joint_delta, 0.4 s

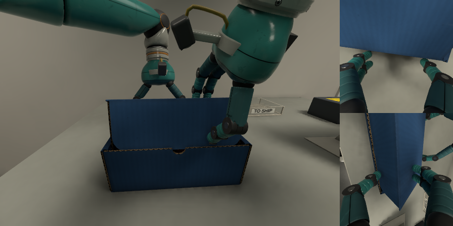R joints 99 56 -82 132 67 -74 96, 409 -65 981, 42 16 -89, 90 6 43, 67, tips 0 -43 145, 12 41 147, -12 42 146. L joints 94 19 -70 42 95 -97 -39, 543 27 922, -24 -4 -97, -16 99 0, 106, tips 0 62 146, 12 -60 147, -12 -61 146. Torso joints 477. Base. Head 0 22. Camera 200 0 1069, 93 0 -37, 0 -100 0

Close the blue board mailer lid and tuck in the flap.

R521471520396712466395498t500501500i500500500m500498500 L500501500503500500502499t500500500i500500500m500500500 B500500500
